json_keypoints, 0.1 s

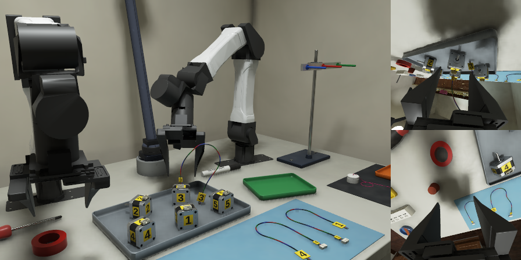R 399 -297 127, -1 -3 -100, 4 100 -3, 75. L 218 -2 69, 57 -31 -76, 46 89 -1, 63. Camera 939 -328 366, -87 44 -23, 45 89 -1
{"right": {"points": [400.2, -293.3, 246.7, 396.9, -344.5, 128.3, 400.8, -249.7, 125.2]}, "left": {"points": [150.1, 34.9, 160.9, 237.3, 35.0, 68.5, 198.8, -38.9, 69.7]}}

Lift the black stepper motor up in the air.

{"left": {"points": [164.8, 30.3, 146.8, 252.1, 31.1, 54.5, 213.5, -42.7, 55.0]}}
